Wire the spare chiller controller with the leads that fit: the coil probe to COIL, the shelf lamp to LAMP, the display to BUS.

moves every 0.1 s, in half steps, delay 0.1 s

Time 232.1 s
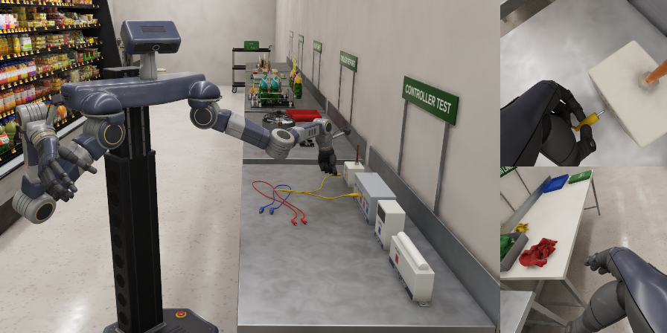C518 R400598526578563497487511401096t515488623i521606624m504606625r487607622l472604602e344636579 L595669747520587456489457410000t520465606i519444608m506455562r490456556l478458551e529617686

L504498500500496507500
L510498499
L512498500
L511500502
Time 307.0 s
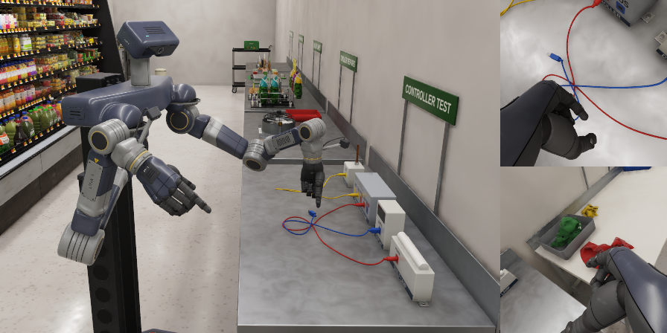C518 R473598499569563535537511408073t515488623i516605624m506546586r489543590l478546594e399636517 L558646614499584445487446417011t515472625i515435626m507456574r490459566l479461560e509623671

Rm500499495r500500495l500500489
Rr500500498l501500498
Rr500500498l500500498
Rl500501497
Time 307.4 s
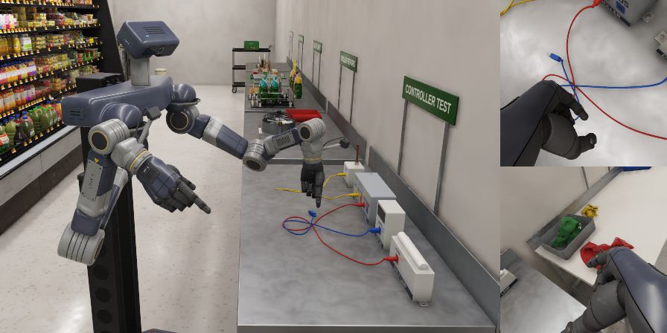C518 R473598499569563535537511408072t515488623i515605624m506544575r490540569l479538562e399636517 L558646614499584445487446417011t515472625i515435626m507456574r490459566l479461560e509623671

Rr500500498l500500498 B501504505
B505515518
Rr500501499 L500500507 B510529536
B514541551
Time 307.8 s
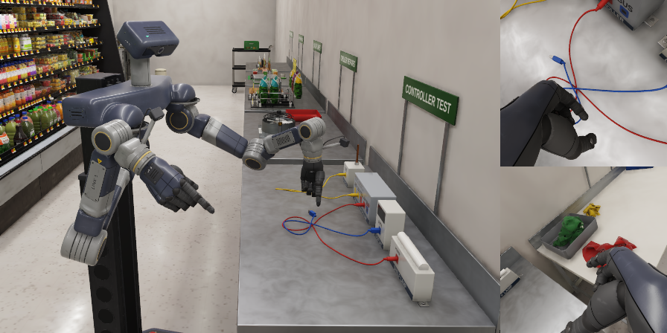C518 R477599501569562537539511409072t515488623i515605624m506544574r490540567l479539560e403636519 L559646619501584446488446417011t515472625i515435626m507456574r490459566l479461560e509623676

B515548558
B515547557
B513540549
B509528534
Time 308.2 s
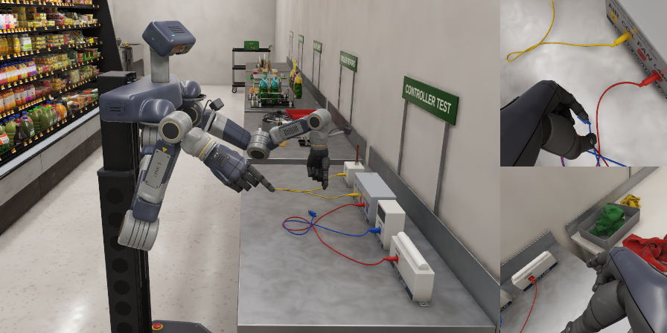C518 R510598536561563548554510417072t515488623i515605624m506544574r490540566l479539560e433635538 L571647665509583446503445416011t515472625i515435626m507456574r490459566l479461560e510624711

B504512516
hold
hold
hold
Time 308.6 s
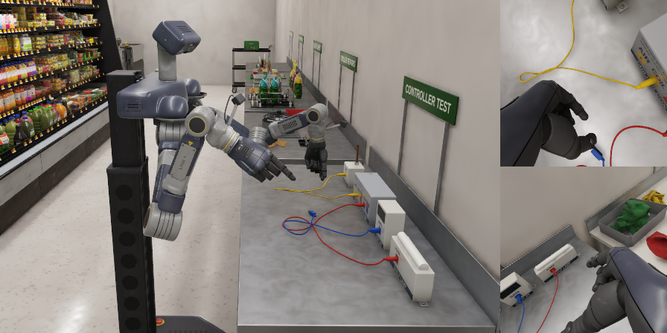C518 R519598548558563552560510420072t515488623i515605624m506544574r490540566l479539560e443636546 L571646681513583446508445417011t515472625i515435626m507456574r490459566l479461560e509624723

hold
hold
hold
hold
